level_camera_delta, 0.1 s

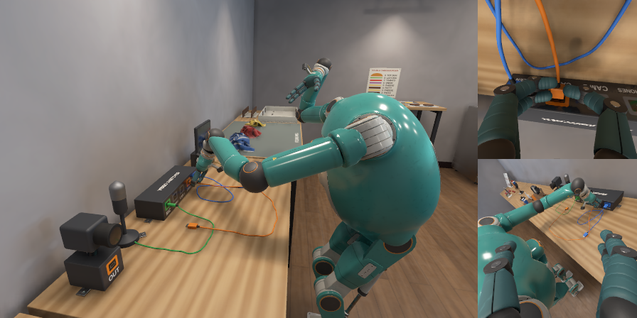R 276 119 1161, -55 49 -68, -58 37 73, 126, tips 0 -75 146, 12 74 147, -12 74 147. L -182 471 1006, -40 90 19, -24 10 -96, 11, tips 0 17 131, 12 -8 131, -12 -15 132. Base. Camera 518, 0 34 94, 100 0 0

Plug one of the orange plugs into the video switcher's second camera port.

R499500500500500500500 L489500502500500501489t500474480i500521486m500523485 B500500500
